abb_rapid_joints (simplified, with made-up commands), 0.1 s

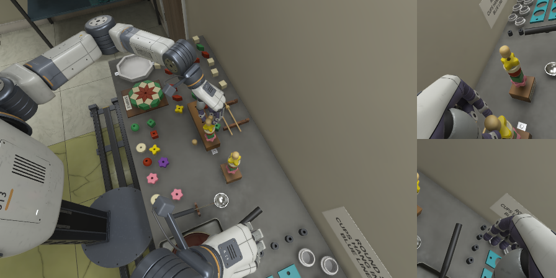R joints 100 52 -81 107 -104 78 -135, 574 -199 278, 0 0 -100, 98 20 0, 70, tips 15 5 124, 21 89 126, 4 90 126, -12 90 121, -28 92 108. L joints 84 50 -75 97 85 -63 17, 599 163 192, -7 -12 -99, -84 55 0, 11, tips 15 -26 125, 15 -60 126, 7 -43 73, -10 -40 64, -21 -39 58. Torso joints 665. Camera 536 -194 773, 7 44 -89, 98 -18 -1
T_ROB_R: MoveAbsJ [100.3,52.4,-80.9,107.1,-104.4,77.7,-135.5], v10, fine, tool0;
T_ROB_R: g_MoveTo 69.9;
T_ROB_R: Set_thumb [15.1,4.5,124.3];
T_ROB_R: Set_index [21.4,89.2,125.6];
T_ROB_R: Set_middle [4.5,89.5,125.5];
T_ROB_R: Set_ring [-12.2,89.8,121.4];
T_ROB_R: Set_little [-27.9,91.9,108.3];
T_ROB_L: MoveAbsJ [83.9,49.6,-75.3,97.1,85.0,-62.7,16.7], v10, fine, tool0;
T_ROB_L: g_MoveTo 10.7;
T_ROB_L: Set_thumb [15.0,-26.2,124.8];
T_ROB_L: Set_index [15.4,-60.5,125.8];
T_ROB_L: Set_middle [6.6,-43.4,73.3];
T_ROB_L: Set_ring [-9.7,-40.1,64.3];
T_ROB_L: Set_little [-20.9,-39.2,58.2];
Set_torso [665.2];

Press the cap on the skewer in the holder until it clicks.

T_ROB_R: g_MoveTo 70.0;
T_ROB_R: Set_thumb [15.2,4.6,125.0];
T_ROB_R: Set_index [21.4,89.4,125.6];
T_ROB_R: Set_middle [4.5,89.7,125.5];
T_ROB_R: Set_ring [-12.1,90.0,121.4];
T_ROB_R: Set_little [-27.8,91.9,108.3];
T_ROB_L: MoveAbsJ [83.9,49.5,-75.3,97.5,84.7,-62.7,17.3], v30, fine, tool0;
T_ROB_L: g_MoveTo 7.8;
T_ROB_L: Set_thumb [15.2,-28.0,124.5];
T_ROB_L: Set_index [16.1,-57.5,126.1];
T_ROB_L: Set_middle [6.6,-43.3,73.0];
T_ROB_L: Set_ring [-9.7,-40.2,64.2];
T_ROB_L: Set_little [-21.5,-39.2,58.8];
